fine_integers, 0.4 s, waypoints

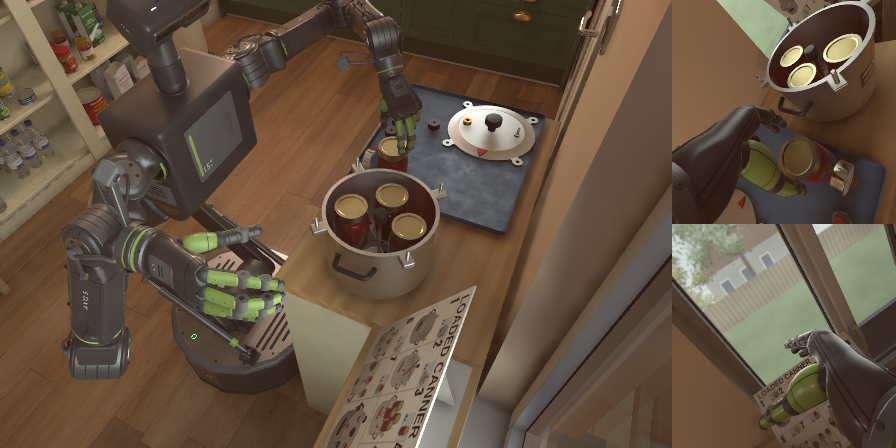R 476 -341 412, 69 68 -25, 72 -66 20, 96, tips 15 -12 123, 21 106 124, 4 106 125, -13 107 122, -28 104 102. L 433 224 165, 0 0 -100, -78 63 0, 84, tips 15 3 125, 24 -97 126, 7 -96 126, -10 -40 66, -21 -39 59. Base. Camera 737 -608 898, -32 56 -77, 89 45 -4
47624,-34078,41205,-19743,-10602,-16733,9600,1495,-1205,12306,2111,10566,12423,395,10634,12532,-1254,10670,12162,-2815,10437,10222,43266,22447,16485,-13520,28312,-5,8410,1462,261,12474,2391,-9672,12567,662,-9627,12582,-992,-4032,6592,-2110,-3872,5934,0,0,0

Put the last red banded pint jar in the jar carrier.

47640,-34063,41197,-19740,-10591,-16729,9600,1492,-1200,12307,2112,10562,12425,393,10631,12533,-1256,10666,12164,-2816,10434,10224,43209,22495,12236,-13539,28296,-20,8464,1449,265,12471,2382,-9727,12551,648,-9695,12522,-1000,-4035,6523,-2162,-3877,5952,0,0,-1
